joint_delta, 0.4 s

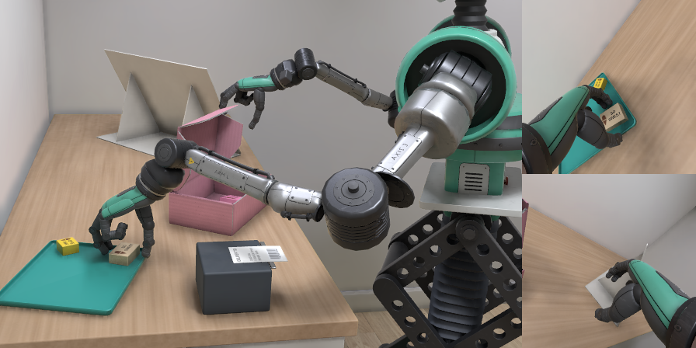R joints 35 43 -29 117 23 -70 38, 566 -190 1012, 33 2 -94, 94 8 34, 66, tips 15 6 125, 24 87 126, 6 87 125, -10 40 66, -21 39 60. L joints 30 53 -25 92 42 -63 26, 563 381 886, -1 1 -100, -99 -12 1, 61, tips 15 -9 124, 24 -85 125, 6 -85 126, -10 -40 66, -21 -39 60. Torso joints 293. Base. Camera -6 1339 1403, 30 -90 -31, -94 -33 5

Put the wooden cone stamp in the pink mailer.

R500500500500500500500499t500500500i500499499r500500500l500500500 L501500500500500500499489t500495500i500506500m500507500r500500500l499500499 B500500500
